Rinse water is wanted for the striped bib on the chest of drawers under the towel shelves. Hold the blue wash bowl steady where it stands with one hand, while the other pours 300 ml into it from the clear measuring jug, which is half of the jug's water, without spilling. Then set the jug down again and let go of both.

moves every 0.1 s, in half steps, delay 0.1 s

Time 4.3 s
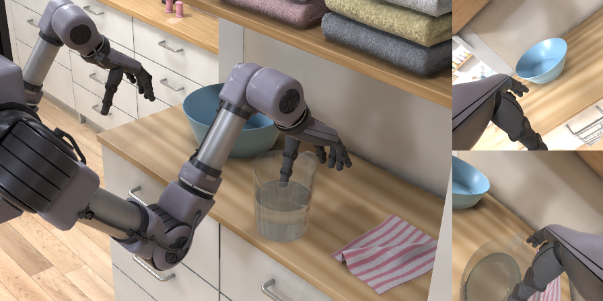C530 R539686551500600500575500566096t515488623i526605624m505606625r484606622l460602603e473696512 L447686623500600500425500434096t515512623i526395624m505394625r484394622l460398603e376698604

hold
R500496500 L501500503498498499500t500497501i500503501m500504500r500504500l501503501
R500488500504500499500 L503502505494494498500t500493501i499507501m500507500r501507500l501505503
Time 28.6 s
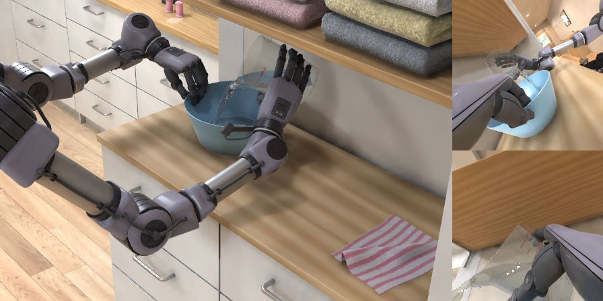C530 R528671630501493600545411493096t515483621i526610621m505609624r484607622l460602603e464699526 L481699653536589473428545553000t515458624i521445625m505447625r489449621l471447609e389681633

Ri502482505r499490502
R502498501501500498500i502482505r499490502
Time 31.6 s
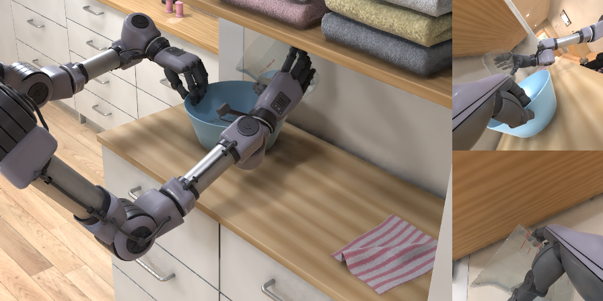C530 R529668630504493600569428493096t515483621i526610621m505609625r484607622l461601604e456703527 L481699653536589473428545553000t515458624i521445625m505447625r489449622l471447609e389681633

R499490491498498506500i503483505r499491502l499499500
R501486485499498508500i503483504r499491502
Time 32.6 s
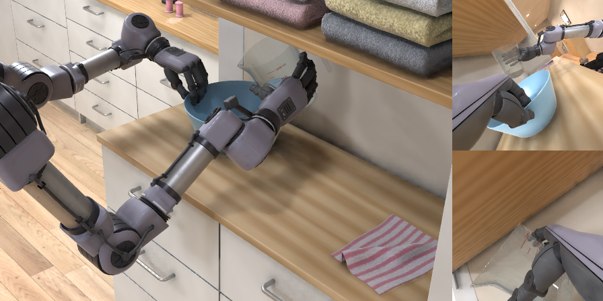C530 R530665612491499600589455507096t515483621i526610621m505609625r484607622l461601604e451709518 L481699653536589473428545553000t515458624i521445625m505447625r489449622l471447609e389681633

R505516432495484528500i503483505r498490502l499500500
R507518427494484525500i503483505r498490502l499499500
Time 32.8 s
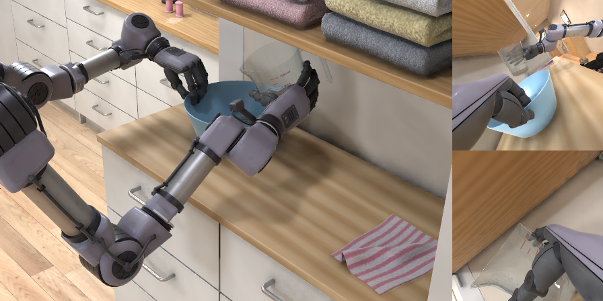C530 R530667605486499599593464513096t514483621i526610621m505609625r484607622l460601603e453710510 L481699653536589473428545553000t515458624i521445625m505447625r489449622l471447609e389681633

R506522424494482525500t499522503i503483505r498490502l499498501
R505526420492480525500i503483505r498490502l499498501
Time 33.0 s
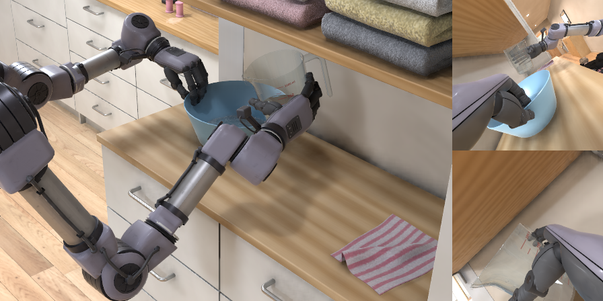C530 R530669597480500598595474519096t514483621i526610621m505609625r484607622l460602603e457709499 L481699653536589473428545553000t515458624i521445625m505447625r489449621l471447609e389681633

R507528414493480523500i503483504r498490502l499499501
R508528410493478521500i503483504r498490502l499497501
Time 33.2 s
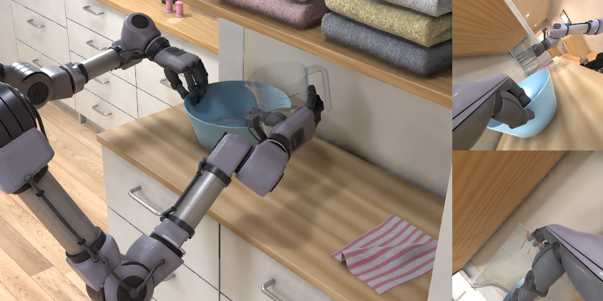C530 R531672589473501596595484527096t514483621i526611621m505609625r484607622l460602603e461705484 L481699653536589473428545553000t515458624i521445625m505447625r489449621l471447609e389681633

R507530414493478516500i503483504r498490502l499497501
R508530418494480513500t500522503i503483505m500486501r498490503l499497501
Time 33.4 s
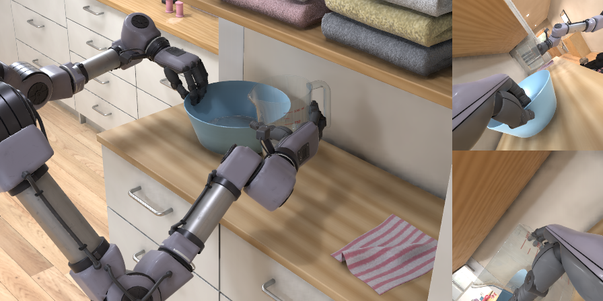C530 R531676579465501594593492535096t514483621i526610621m505609625r484607621l460601603e466698470 L481699653536589473428545553000t515458624i521445625m505447625r489449621l471447609e389681633

R505532420494480511500i503483505r498490502l498499500
R505534420496480507500i503483505r498490503l498499500
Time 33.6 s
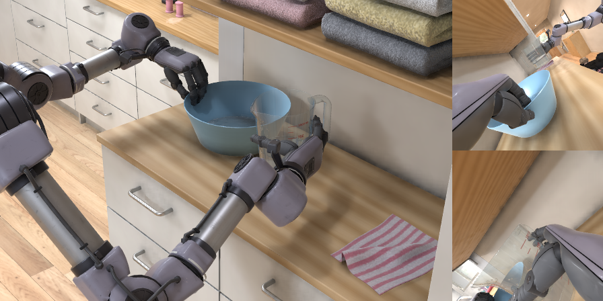C530 R531679571458501591591497542096t514483621i527611621m505609624r484607622l460601603e469690459 L481699653536589473428545553000t515458624i521445625m505447625r489449621l471447609e389681633

R507540420497480501500i503482505r498490502l498499500
R506548422501480498500i503482505r498490502l498498501
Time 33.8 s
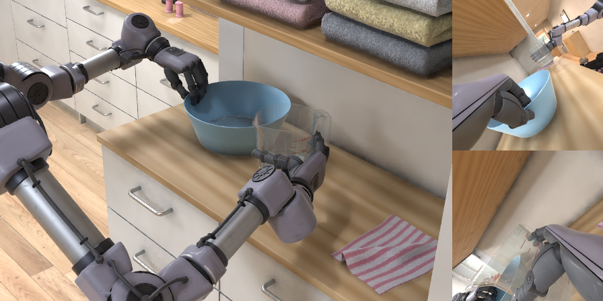C530 R531683562452501588588500548096t514483621i527611621m505610624r484608622l460602603e471683453 L481699653536589473428545553000t515458624i521445625m505447625r489449621l471447609e389681633

R505552445501486498500i503482505r498490502l499498501
R502552473t500522503i503483505r498490503l499498501
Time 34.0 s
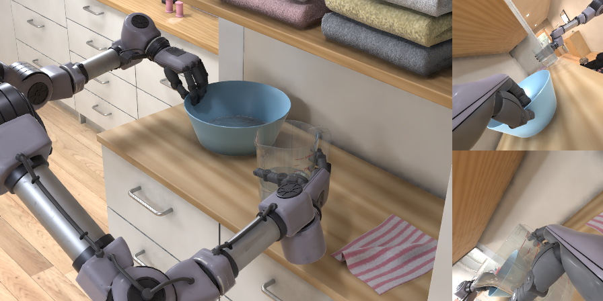C530 R531689554446501584584499554096t514483621i527611621m505610624r484608621l460602603e472681452 L481699653536589473428545553000t515458624i521445625m505447625r489449621l471447609e389681633

R501544492500496500500i503483505r498490503l499498501
R501530498i503482505r498490503l498498501
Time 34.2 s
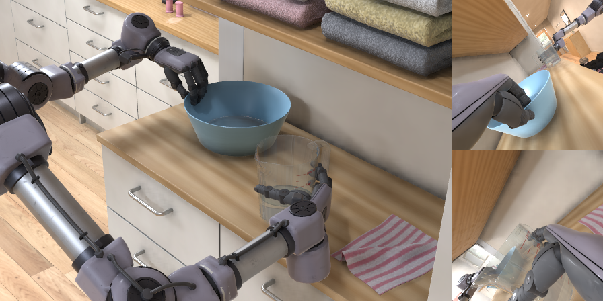C530 R531694552445501584584499555096t514484621i527611621m505610624r484608622l460602603e471684453 L481699653536589473428545553000t515458624i521445625m505447625r489449621l471447609e389681633

R502516501i503482505r498490502l498498501
R502508501i503482505r498490502l499498501
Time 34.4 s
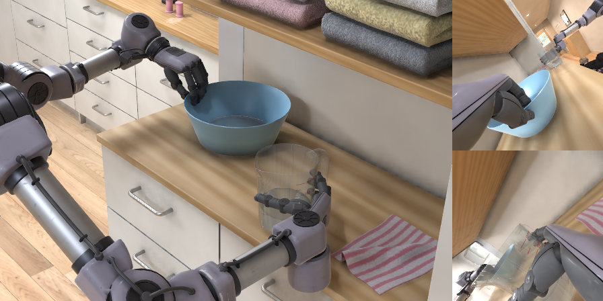C530 R531697552444501583583499556096t515484621i527611621m505610624r484608622l460602603e471685454 L481699653536589473428545553000t515458624i521445625m505447625r489449621l471447609e389681633

Ri503482505r498490502l499498501
Rt500522503i503482505r498490502l498498501
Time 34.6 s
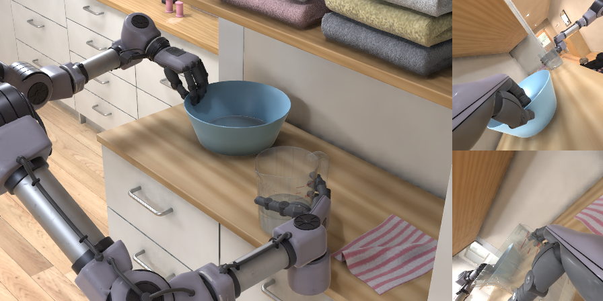C530 R531698552444501583583499556096t515484621i527611621m505610624r484607622l460602603e471685455 L481699653536589473428545553000t515458624i521445625m505447625r489449621l471447609e389681633

Ri503482505r498490502l498498501
Ri503482505r498490502l499498501
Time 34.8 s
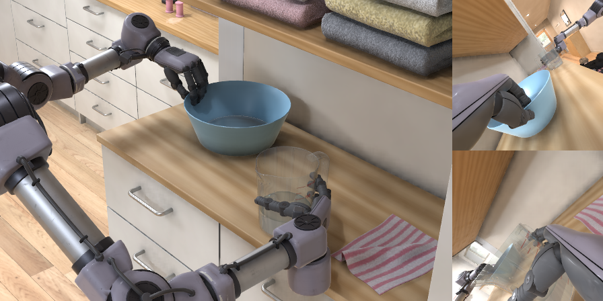C530 R531698552444501583583499556096t515484621i527611621m505610624r484607622l460602603e471685455 L481699653536589473428545553000t515458624i521445625m505447625r489449621l471447609e389681633

R500502500t499515503i502488504m500490501r498493502l499498501 Lt502480492i499514494m500504498
Rt500504501i501496501m500497500r499498501l500499500 Lt500494498i500504498m500501499r500501500
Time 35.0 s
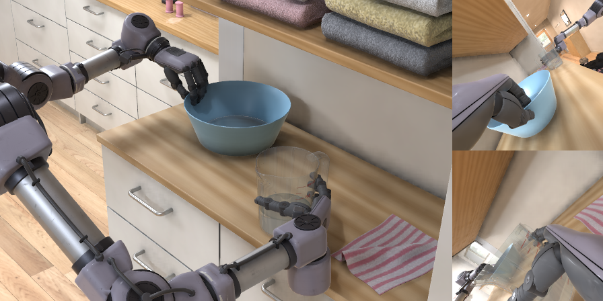C530 R531698552444501583583499556096t515484621i527611621m505610624r484607621l460601603e471685455 L481699653536589473428545553000t515458624i521445625m505447625r489449621l471447609e389681633

Rt499500500i500501500m500501500r500501500l500501500 Lt500501500i500499500m500499500r500499500
Rt500500499m500501500l500501499 Ll500499500
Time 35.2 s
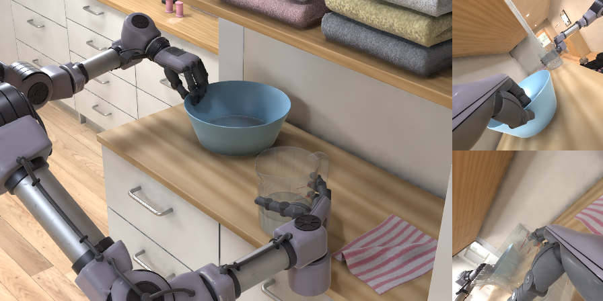C530 R531698552444501583583499556096t516482621i527612620m505610624r484608622l460601603e471685455 L481699653536589473428545553000t515459624i521445625m505447625r489449622l471447609e389681633

R500500500t500500499i500501499m500501499r500501499l500502499 Li500499500m500499500r500499500l500498500
Rt500500499i500500499m500501499r500501499 Lt500500499m500499500r500498500
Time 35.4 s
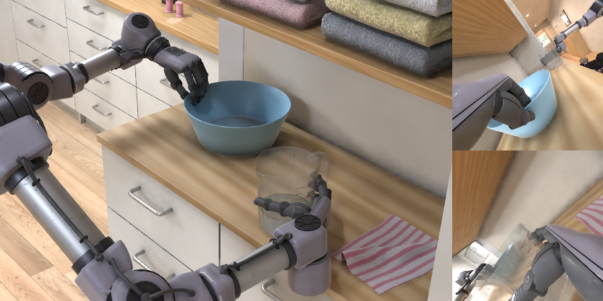C530 R531698552445501583583499555096t515481620i527614620m505611624r484609621l460602603e471685455 L481699653536589473428545553001t515461624i521444625m505446625r489448622l471446609e389681633

Rt500497498i500503497m500503497r500504498l499504498 Lt500503500i500497500m500497500r500496500l499496500
Rt500492496i501507494m500507495r499507495l498507495 Lt500508500i501493500m500493500r499493499l499494500
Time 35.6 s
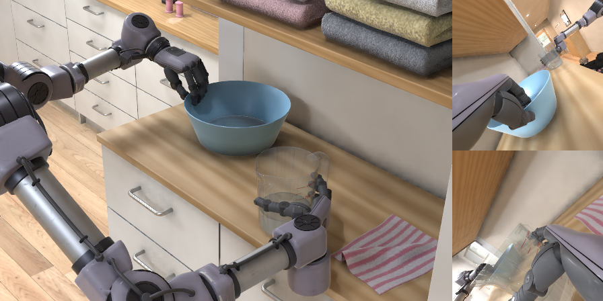C530 R531698552444501583583499556096t515481619i527613619m505612623r484609621l460604602e471685455 L481699653536589473428545553002t515461624i521443625m505445625r489448622l470445609e389681633

Rt500489496i501510493m500509494r499511492l498508495 Lt500513500i501489500m500490500r499488500l499493500
Ri501509494m500508494r499507494l498509492 Lt500513500i501489500m500488500r499485500l498489501
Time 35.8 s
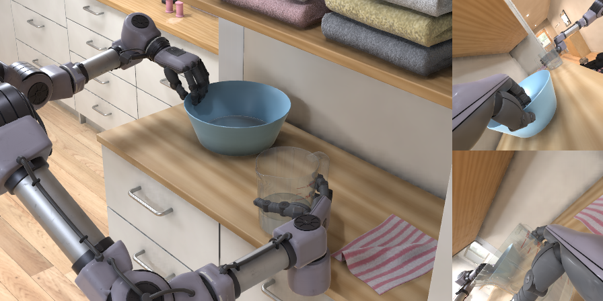C530 R531698552444501583583499556096t515477618i527618616m505616620r483614618l459607600e471685455 L481699653536589473428545553010t515465624i522439625m505441625r488443621l469441609e389681633

Rt500496498i500504498r499507495 Lt500512500i501489500m500488500r499490500l497487501
Rl499505495 Lt500510500i501491500m500489500r499490500l497487500
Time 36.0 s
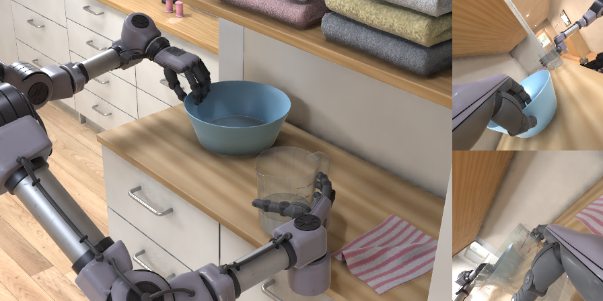C530 R531698552444501583583499556096t516476618i528624612m505621616r483619613l458613595e471685455 L481699653536589473428545553026t515474624i522432625m505434625r487434621l468435609e389681633

Ri500498502 Lr499492500
Ri500498502l500501500 Li500498500l499496500
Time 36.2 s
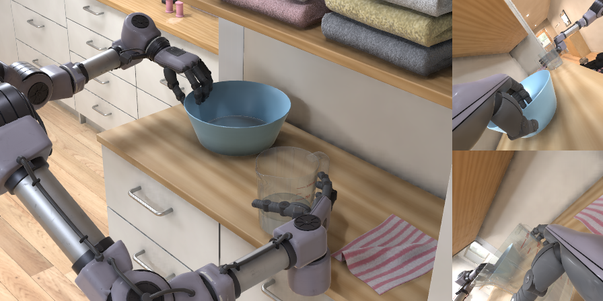C530 R531698552444501583583499556096t515471615i528624612m505622615r482622612l457616592e471685455 L481699653536589473428545553038t515479624i523426625m505427625r487429621l466427609e389681633

hold
hold
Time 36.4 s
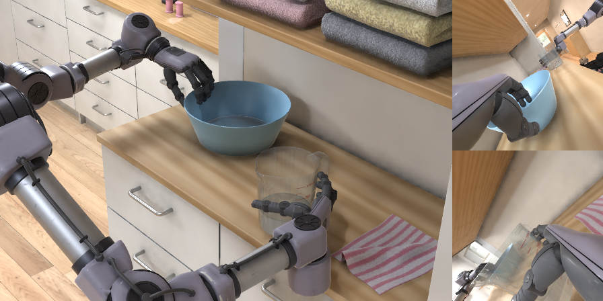C530 R531698552444501583583499556096t515471615i528622614m505622615r482622611l457617592e471685455 L481699653536589473428545553042t515481624i523425625m505425625r487425621l466424609e389681633

hold
R502500494 L497496501
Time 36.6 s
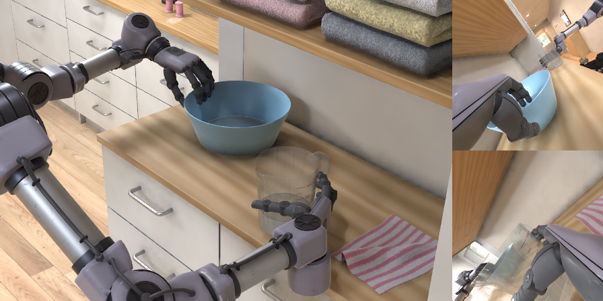C530 R531698552444501583583499556096t515471615i528622614m505622615r482622611l457616592e471685455 L481699653536589473428545553042t515482624i523425625m505425625r487424621l466424609e389681633

R502500486 L495492503
R506500475 L494484504
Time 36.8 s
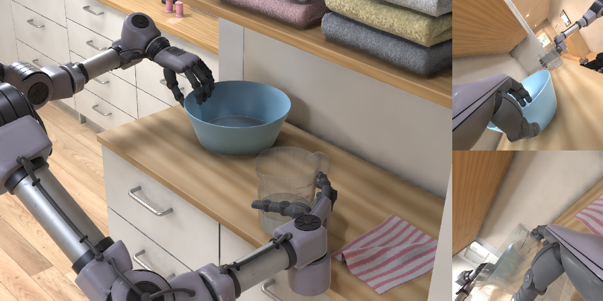C530 R532698551444501583583499556096t515471615i528622614m505622615r482622611l457616592e471685454 L481698654536589473428545553042t515482624i523425625m505425625r487424621l466424609e389681634

R509500465 L492478506
R512500451 L489472509
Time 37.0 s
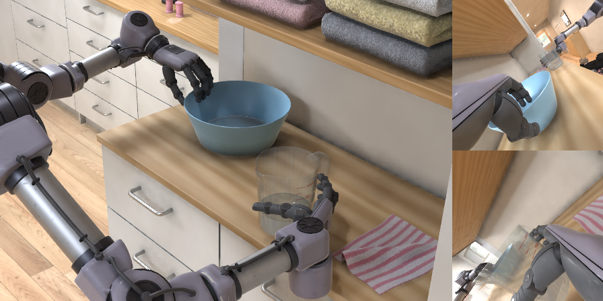C530 R532698548444501583583499556096t515471615i528622614m505622615r482622611l457616592e471683452 L480696654536589473428545553042t515482624i523425625m505425625r487424621l466424610e389681634

R512498443 L484468510
R514488439500494500500 L478464503
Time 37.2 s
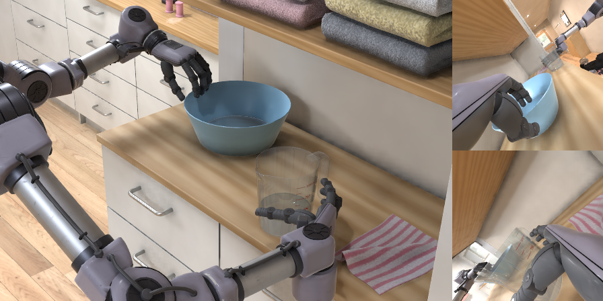C530 R533698543445502583583499555096t515471615i528622614m505622615r482622611l457616592e472679449 L479693655536589473428545553042t515482624i523425625m505425625r487424621l466424610e388680635

R513474435500486500500 L470462496
R510454432502476501500 L458466486
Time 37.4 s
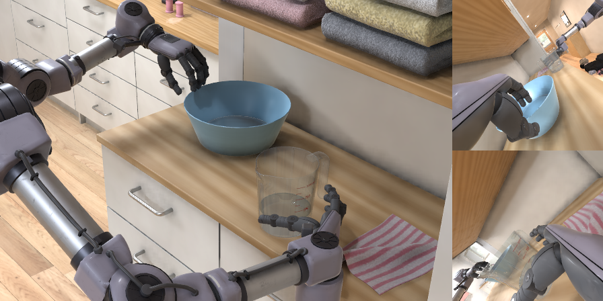C530 R535696536442502582582499558096t515471615i528622614m505622615r482622611l457616592e473675448 L476689655536589473428545553042t515482624i523425625m505425625r487424621l466424610e386681636

R507444433502472501500 L452468480
R504450442500474500500 L458470480
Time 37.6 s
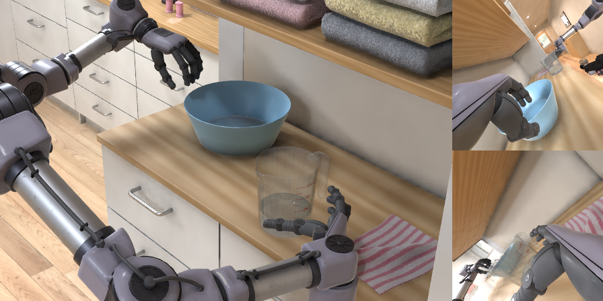C530 R535691529435501576576499565096t515471615i528622614m505622615r482622611l457616592e476671448 L471686654536589473428545553042t515482624i523425625m505425625r487424621l466424610e383685636

R504464455500480500500 L470476488
R504480468500488500500 L480482496
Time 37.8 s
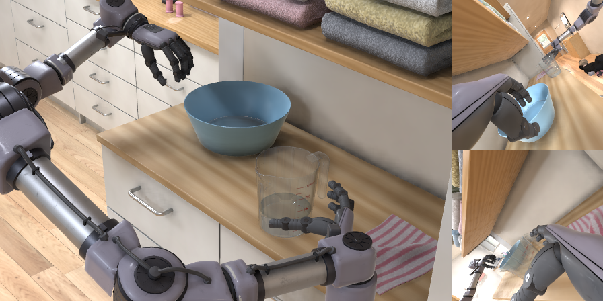C530 R535686523429502570570499571096t515471615i528622614m505622615r482622611l457616592e478669448 L467683652536589473428545553042t515482624i523425625m505425625r487424621l466424610e381686636

R504492480 L490488499
R501498490
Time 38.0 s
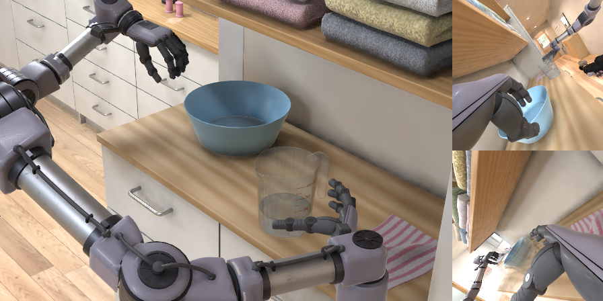C530 R536684519427502568568499573096t515471615i528622614m505622615r482622611l457616592e479668449 L465681651536589473428545553042t515482624i523425625m505425625r487424621l466424610e380686636

hold
hold
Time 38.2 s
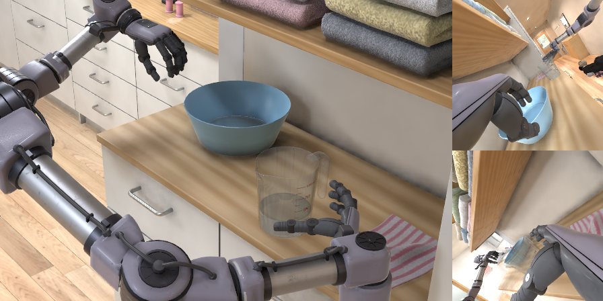C530 R536684519427502568568499573096t515471615i528622614m505622615r482622611l457616592e479668448 L465681651536589473428545553042t515482624i523425625m505425625r487424621l466424610e380686636

hold
hold
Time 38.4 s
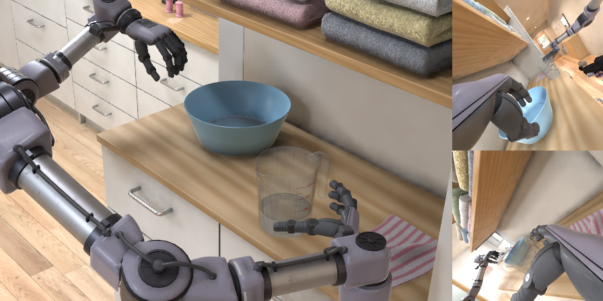C530 R536684519427501568568499573096t515471615i528622614m505622615r482622611l457616592e479668449 L465681651536589473428545553042t515482624i523425625m505425625r487424621l466424610e380686636

hold
hold
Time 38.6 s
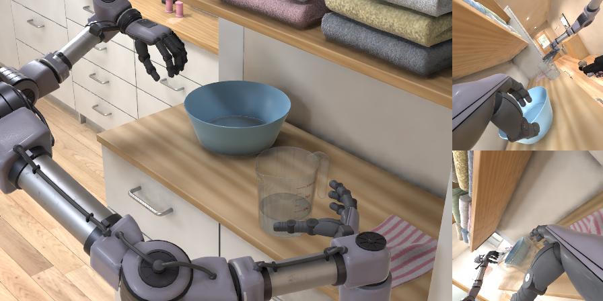C530 R536684519427501568568499573096t515471615i528622614m505622615r482622611l457616592e479668449 L465681651536589473428545553042t515482624i523425625m505425625r487424621l466424610e380686636

hold
hold
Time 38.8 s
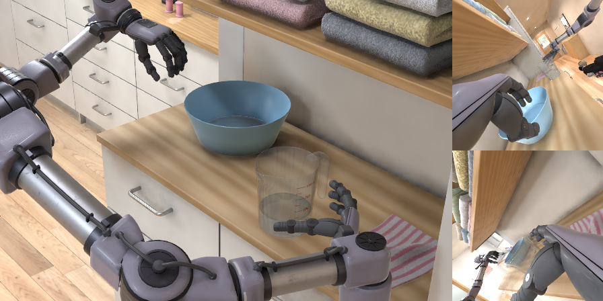C530 R536684519427501568568499573096t515471615i528622614m505622615r482622611l457616592e479668449 L465681651536589473428545553042t515482624i523425625m505425625r487424621l466424610e380686636

hold
hold
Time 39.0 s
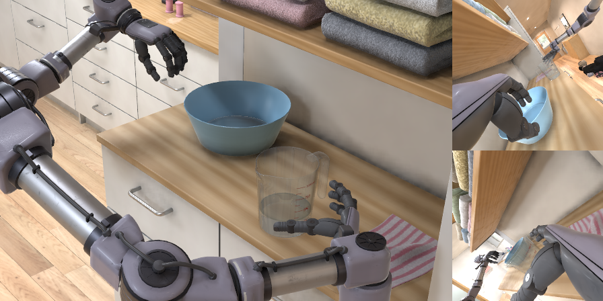C530 R536684519427501568568499573096t515471615i528622614m505622615r482622611l457616592e479668449 L465681651536589473428545553042t515482624i523425625m505425625r487424621l466424610e380686636

hold
hold
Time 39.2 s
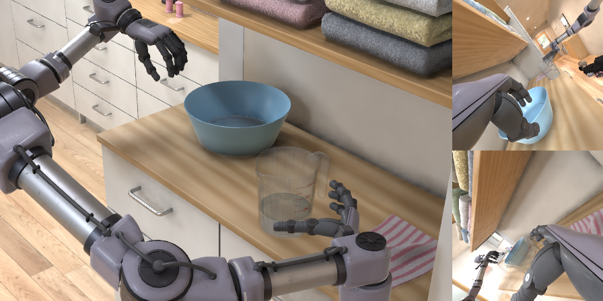C530 R536684519427501568568499573096t515471615i528622614m505622615r482622611l457616592e479668449 L465681651536589473428545553042t515482624i523425625m505425625r487424621l466424610e380686636

hold
hold
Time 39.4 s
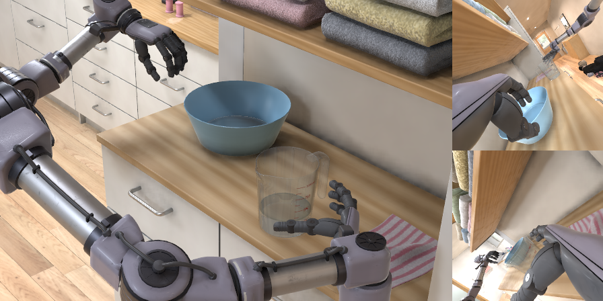C530 R536684519427501568568499573096t515471615i528622614m505622615r482622611l457616592e479668449 L465681651536589473428545553042t515482624i523425625m505425625r487424621l466424610e380686636

hold
hold
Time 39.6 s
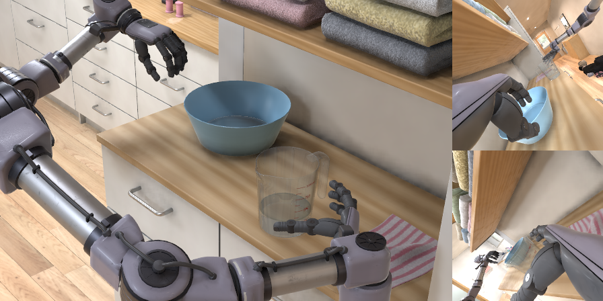C530 R536684519427501568568499573096t515471615i528622614m505622615r482622611l457616592e479668449 L465681651536589473428545553042t515482624i523425625m505425625r487424621l466424610e380686636

done
